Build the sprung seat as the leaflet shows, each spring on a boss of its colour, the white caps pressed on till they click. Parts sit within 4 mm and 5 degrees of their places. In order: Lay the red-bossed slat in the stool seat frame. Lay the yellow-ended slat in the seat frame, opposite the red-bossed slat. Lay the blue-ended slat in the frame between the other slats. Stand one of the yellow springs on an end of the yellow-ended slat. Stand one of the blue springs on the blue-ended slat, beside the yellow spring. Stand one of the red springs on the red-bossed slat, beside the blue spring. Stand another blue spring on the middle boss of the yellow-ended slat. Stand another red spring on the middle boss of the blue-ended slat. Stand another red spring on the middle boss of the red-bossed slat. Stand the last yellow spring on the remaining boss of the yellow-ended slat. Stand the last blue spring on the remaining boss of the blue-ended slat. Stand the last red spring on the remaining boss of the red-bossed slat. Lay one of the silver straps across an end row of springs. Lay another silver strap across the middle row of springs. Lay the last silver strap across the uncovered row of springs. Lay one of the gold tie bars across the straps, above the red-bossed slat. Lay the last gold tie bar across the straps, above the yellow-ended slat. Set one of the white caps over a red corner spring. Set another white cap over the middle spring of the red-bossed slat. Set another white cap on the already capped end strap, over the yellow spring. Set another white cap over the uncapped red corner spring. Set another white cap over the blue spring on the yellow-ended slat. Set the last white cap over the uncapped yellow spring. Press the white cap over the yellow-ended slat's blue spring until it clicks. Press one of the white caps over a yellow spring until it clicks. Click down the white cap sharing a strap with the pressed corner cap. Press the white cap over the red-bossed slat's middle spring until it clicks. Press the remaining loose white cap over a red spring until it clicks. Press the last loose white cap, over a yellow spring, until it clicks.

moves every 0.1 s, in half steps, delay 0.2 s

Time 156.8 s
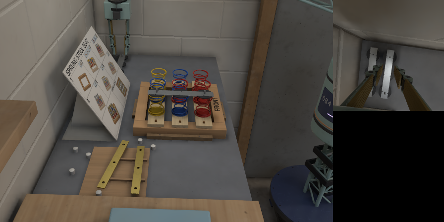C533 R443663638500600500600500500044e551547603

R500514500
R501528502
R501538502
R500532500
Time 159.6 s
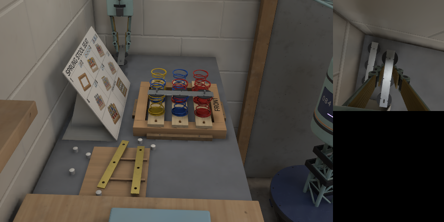C533 R448654628499600500599501514031e557526595

R551448408498460494500
R551452408498460494500
R552456406496462495500
R552464406496462495500
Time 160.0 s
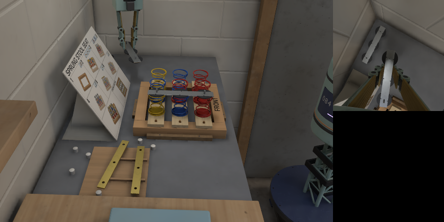C533 R459642609498600501591501542031e566506583

R554468405497460497500
R555474402499460496500
R556476400499460496500
R554482399498462494500
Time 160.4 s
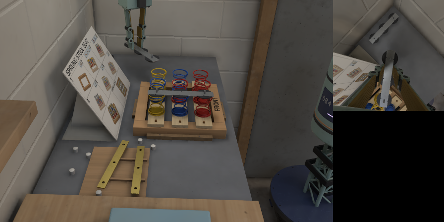C533 R470636590498600501575501566031e574491572

R554486400498462494500
R554488400496460495500
R556488400497460497500
R556488400497460497500
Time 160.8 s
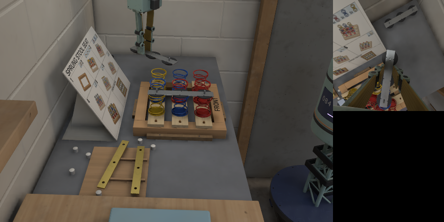C533 R482632569499600501554499584031e582481560

R556486400499462496500
R554486400498462494500
R552488401498460494500
R549492409497464497500
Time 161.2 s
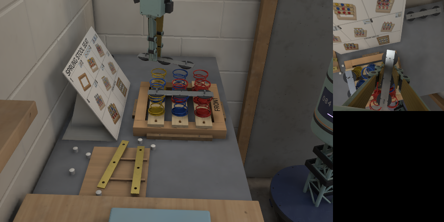C533 R493630548499600501528499596031e590473549

R542500420497470497500
R532522443497480497500
R520546463497488497500
R509548484497496497500
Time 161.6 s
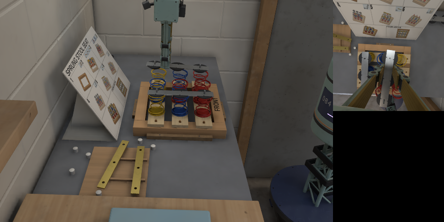C533 R503629530499600501503499600031e595470540

R502534495
R500516500
R498510501
hold
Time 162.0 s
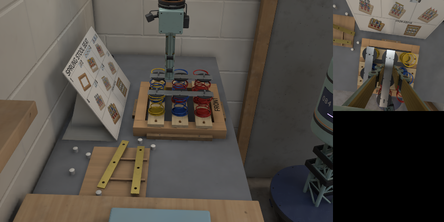C533 R505637527500600500501500600031e591473539

hold
hold
hold
R498500501
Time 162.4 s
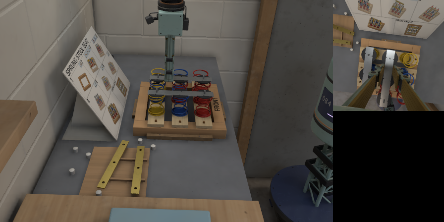C533 R505638527500600500501500600031e591474539

R496502500
R496506500
R500508500
R502510499
R500508500
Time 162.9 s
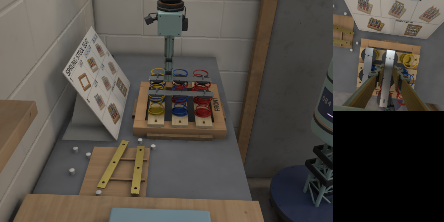C533 R504639527500600500501500600031e590475539

R500506500
R501504502
hold
hold
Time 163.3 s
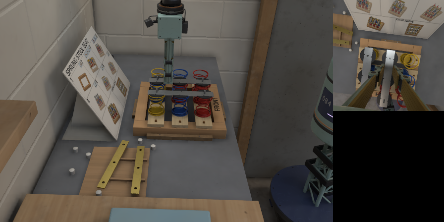C533 R504641527500600500501500600031e589475539

hold
hold
R499500498500500500512
hold
hold
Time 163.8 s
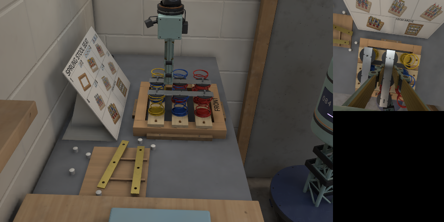C533 R504641527500600500501500600031e589475539

hold
hold
hold
R501486502
R500470504500498500500
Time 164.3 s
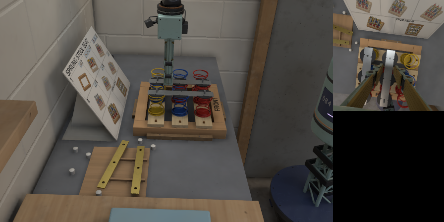C533 R504641527500600500501500600044e589475539

R489456515500494500500
R473456530500488500500
R456472547500480500500
R446490561500472500500
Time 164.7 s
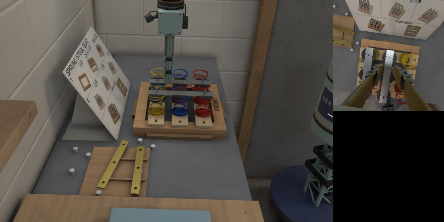C533 R503635529500600500498500600044e591473541

R437502571501466502500
R433504577501462502500
R431500577501462504500
R427502579501462504500
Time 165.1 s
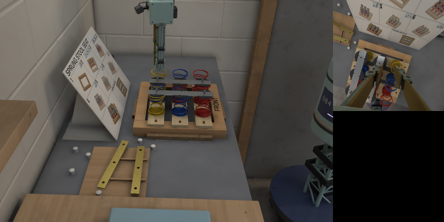C533 R491632542500600499477501597044e585478549

R427502579501462504500
R432502579503460503500
R430504580504460505500
R429504578502462506500
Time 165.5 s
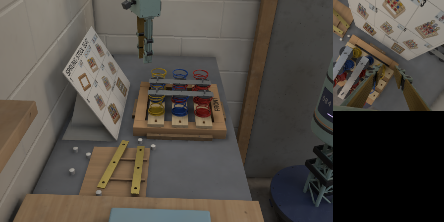C533 R477632558500600499451501587044e576487558

R430504580502462506500
R429508578502462506500
R431514577504462505500
R431520577504462505500
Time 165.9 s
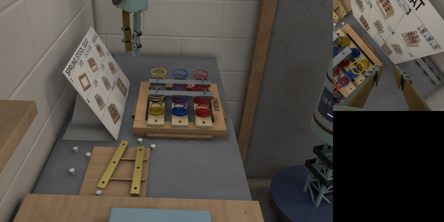C533 R462633574499600499428500569044e568499567

R430528576504462505500
R432532575502462506500
R434536574502462506500
R434540574502462506500
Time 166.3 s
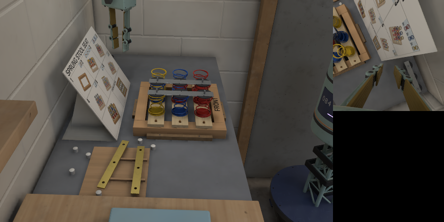C533 R448637590499600499412499547044e559515576

R433544572504462505500
R436548569504462505500
R443548560504466505500
R451544551503470507500
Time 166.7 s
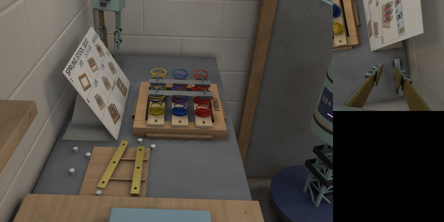C533 R435644605498600499402498520044e549539585

R459546539502478506500
R470558528502488506500
R480564516503496503500
R492546507
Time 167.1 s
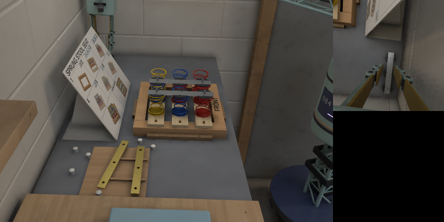C533 R426653615496600499400496501044e544562590

R494528502
R498514501501500502500
R497508499
hold
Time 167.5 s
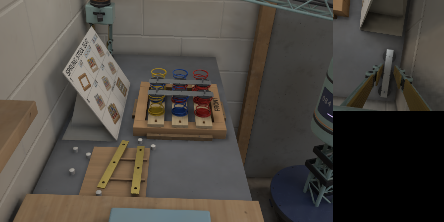C533 R425662616495600500400495500044e543567590

hold
R500500500
hold
hold
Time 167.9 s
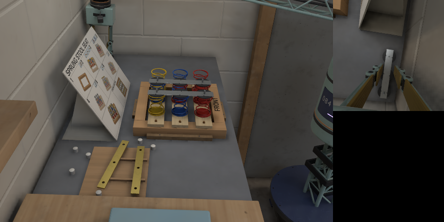C533 R424663616495600500400495500044e543566590

R502514499
R502528499
R502536499
R500534500
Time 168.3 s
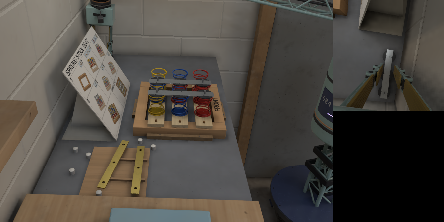C533 R425665616495600500400495500044e543566590

R500528500
R500524500
R500516500
hold
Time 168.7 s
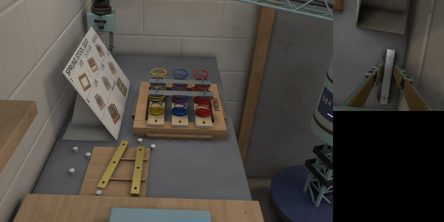C533 R425672616495600500400495500044e543569590

R498502501
hold
R500502500500500500460
R500500500500500500460
